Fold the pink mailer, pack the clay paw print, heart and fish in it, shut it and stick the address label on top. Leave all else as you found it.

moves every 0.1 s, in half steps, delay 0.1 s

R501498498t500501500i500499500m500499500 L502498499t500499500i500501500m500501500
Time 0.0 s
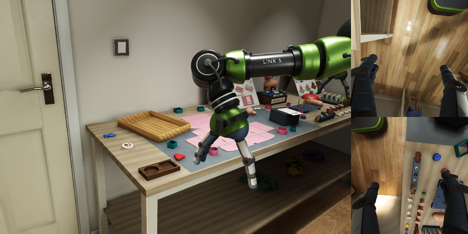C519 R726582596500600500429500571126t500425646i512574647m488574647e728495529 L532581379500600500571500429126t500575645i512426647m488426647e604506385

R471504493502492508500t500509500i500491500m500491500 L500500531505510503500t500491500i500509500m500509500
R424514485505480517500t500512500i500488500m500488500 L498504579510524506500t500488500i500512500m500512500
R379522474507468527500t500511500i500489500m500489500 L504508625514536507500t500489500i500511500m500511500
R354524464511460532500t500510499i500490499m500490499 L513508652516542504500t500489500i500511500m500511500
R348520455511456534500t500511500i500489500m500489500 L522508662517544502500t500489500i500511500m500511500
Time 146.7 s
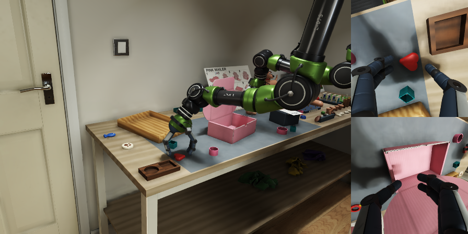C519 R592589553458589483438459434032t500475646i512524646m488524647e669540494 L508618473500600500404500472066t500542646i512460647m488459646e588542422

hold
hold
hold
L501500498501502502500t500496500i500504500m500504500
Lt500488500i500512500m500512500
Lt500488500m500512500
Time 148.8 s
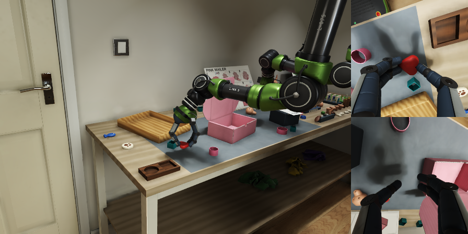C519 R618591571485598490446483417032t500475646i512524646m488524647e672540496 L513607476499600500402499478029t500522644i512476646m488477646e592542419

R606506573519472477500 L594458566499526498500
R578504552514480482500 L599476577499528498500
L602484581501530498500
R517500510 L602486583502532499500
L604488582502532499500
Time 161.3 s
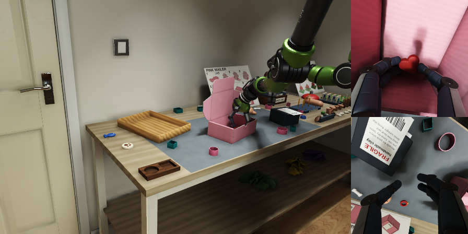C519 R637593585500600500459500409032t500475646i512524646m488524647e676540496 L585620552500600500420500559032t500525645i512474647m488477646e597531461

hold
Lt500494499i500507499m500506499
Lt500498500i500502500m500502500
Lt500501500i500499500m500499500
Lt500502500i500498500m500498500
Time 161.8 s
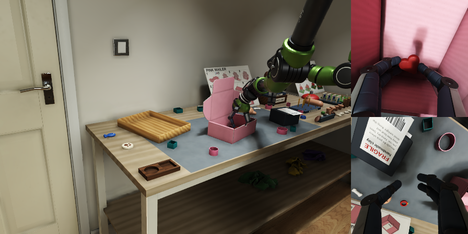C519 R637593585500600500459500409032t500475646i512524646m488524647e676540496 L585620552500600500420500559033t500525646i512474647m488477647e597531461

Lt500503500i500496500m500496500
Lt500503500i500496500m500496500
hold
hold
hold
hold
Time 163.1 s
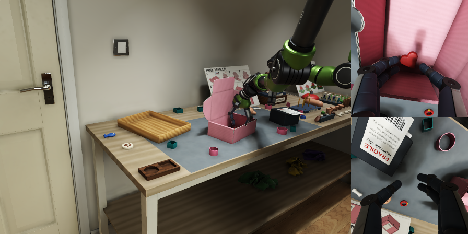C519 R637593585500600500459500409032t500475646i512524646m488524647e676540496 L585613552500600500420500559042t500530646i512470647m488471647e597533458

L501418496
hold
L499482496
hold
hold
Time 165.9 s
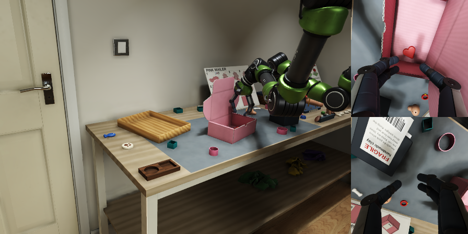C519 R637593585500600500459500409032t500475646i512524646m488524647e673565500 L585598552500600500420500559043t500530646i512470647m488471647e597559457

hold
L474490486500498500500t500507500i500494500m500493500
L451484470500496500500t500515500i500486500m500485500
L436484438500494500500
L437490409500492500500
L441494387500490500500t500505499i500496499
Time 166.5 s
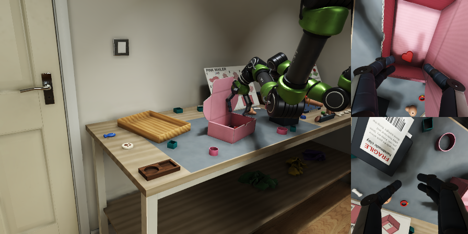C519 R637593585500600500459500409032t500475646i512524646m488524647e673565500 L580596548500600500419500558065t500542646i512460647m488460647e595561454

L441498379500490500500t500502500
L432498381500488500500
L419500387500488500500t500499500
L408500392498488501500t500499500
L402500395498488501500
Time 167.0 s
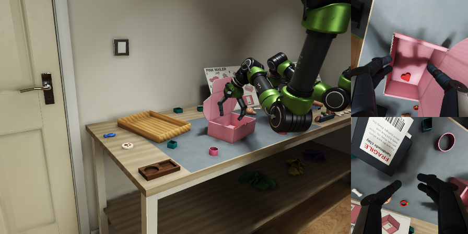C519 R637593585500600500459500409032t500475646i512524646m488524647e673565500 L566596526500600501415500552073t500546646i512456646m488456647e593567435

L400500396498488501500
L400500396500488500500
L402500395500488500500
L402498395500488500500
L400498396500488500500
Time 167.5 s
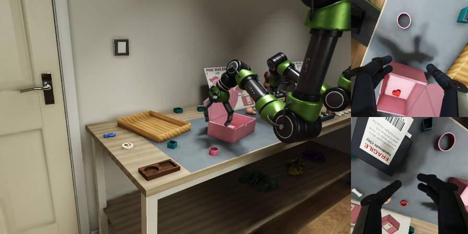C519 R636593585500600500459500409032t500475646i512524646m488524647e673565500 L547596506501600500411501545072t500545646i512456646m488456647e593568422

L400500396499488502500
L400500396499488502500
L400500396499488502500
L400498396501488502500
L398498405500490500500
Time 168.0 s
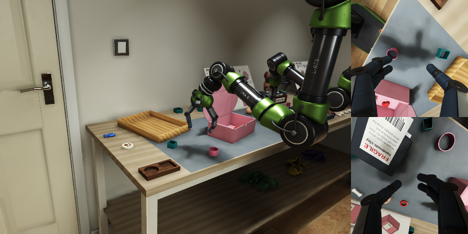C519 R636593585500600500459500409032t500475646i512524646m488524647e673565500 L526596485501600500407501537072t500545646i512456646m488456647e595569416

L389498446500490500500
L375500496
L365500536499494502500
L359500554
L358498558499494502500
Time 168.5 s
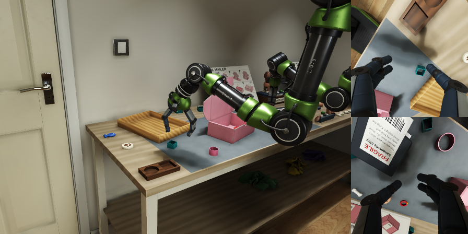C519 R636593584500600500459500409032t500475646i512524646m488524647e673565500 L506596476501600500405501532072t500545646i512456646m488456647e586568423

L359496560
L359496560501494502500
L359496560
L359496562501496502500
L364502558501496502500
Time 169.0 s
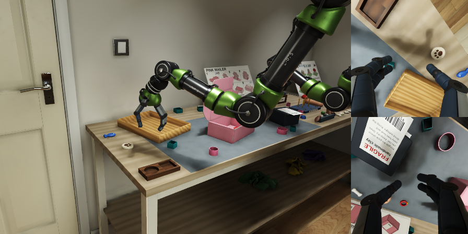C519 R636593585501600500459500409032t500475646i512524646m488524647e673565500 L475596489501600499404501528072t500545646i512456646m488456647e562560438

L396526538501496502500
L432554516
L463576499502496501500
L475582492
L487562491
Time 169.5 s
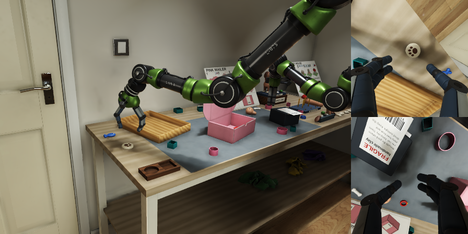C519 R636593585501600500459500409032t500475646i512524646m488524647e673565500 L454603496501600499403501526072t500545646i512456646m488456647e545548446

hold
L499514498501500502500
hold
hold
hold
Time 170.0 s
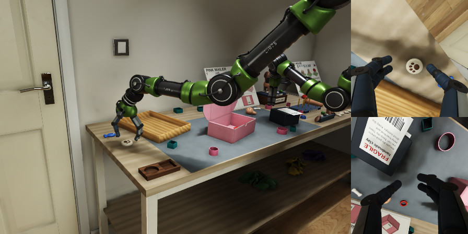C519 R636593585501600500459500409032t500475646i512524646m488524647e673565500 L452611495501600500403501525072t500545646i512456646m488456647e544547446

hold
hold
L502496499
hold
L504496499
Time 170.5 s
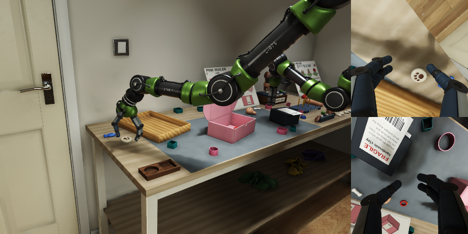C519 R636593585501600500459500409032t500475646i512524646m488524647e673565500 L452611495500600500403500525072t500545646i512456646m488456647e544547446

L504496499
hold
hold
L493496529518470497500
L484496556534440497500
L475494579551418491500
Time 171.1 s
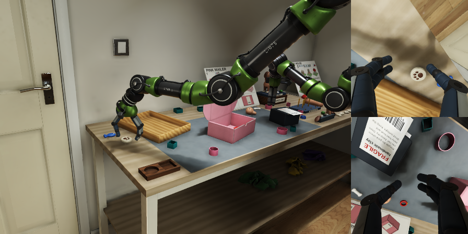C519 R636593585501600500459500409032t500475646i512524646m488524647e673565500 L452611497501600504402500518072t500545646i512456646m488456647e544547447

L474494583555414488500
L481494563543436489500
L491494536525462493500
hold
hold
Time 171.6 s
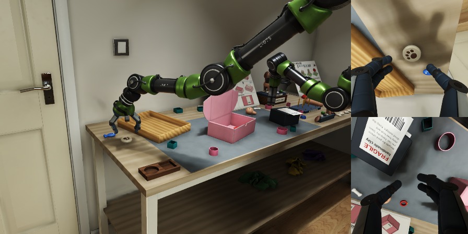C519 R636593585501600500459500409032t500475646i512524646m488524647e673565500 L448611510499595532403508475072t500545646i512456646m488456647e538540452

hold
hold
L501512502
L499526502502500501500
R502498499 L499542502
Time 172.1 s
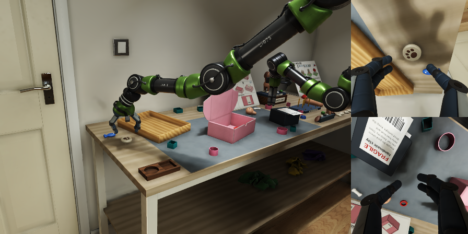C519 R636593585501600500459500409032t500475646i512524646m488524647e673565500 L448611511499594533404508474072t500545646i512456646m488456647e538539452

L500548500
L502544499
L502532499
L504518499
hold
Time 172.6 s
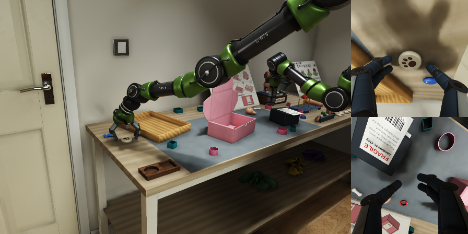C519 R636593585501600500459500409032t500475646i512524646m488524647e673565500 L447620511498594534404508474072t500545645i512456646m488456647e534534454

hold
hold
L505504497
Lt500501500
L505504497499500498500t500496500i500504500m500504500
L509508496499500496500t500488500i500512500m500512500
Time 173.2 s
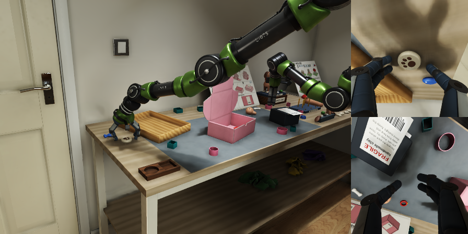C519 R636593585501600500459500409032t500475646i512524646m488524647e673565500 L447620511497594534404507474071t500544645i512456646m488456647e533534455

L511510495t500488500i500512500
Lt500488500i500512500m500512500
Lt500488500i500511500m500511500
Lt500488500i500505500m500505500
Li500505500m500505500
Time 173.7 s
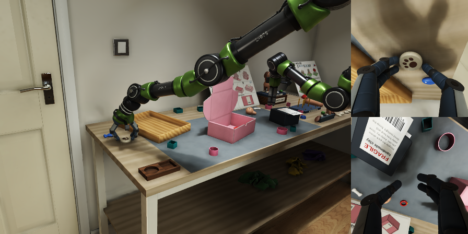C519 R636593585501600500459500409032t500475646i512524646m488524647e673565500 L446620511497594534404506474045t500534645i512472647m488472647e533533455

Lt500499500i500501500m500501500
Lt500497499i500505499m500504499
Lt500496499i500506499
L511512495t500494499i500506499m500504499
hold
L511510495
L511504495
